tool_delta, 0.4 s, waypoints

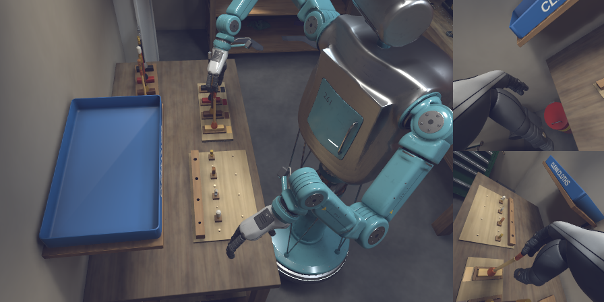R -3 869 1027, -2 100 -3, -45 -3 -89, 32, tips 15 21 124, 22 64 123, 7 72 125. L 95 811 379, 0 100 0, 91 0 43, 96, tips 15 12 123, 21 -106 124, 4 -106 125. Base. Camera 1104, 3 77 63, 100 -4 0

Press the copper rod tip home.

R495493517504500500510t500499500i503519504m500500500 L502499500 B500500500
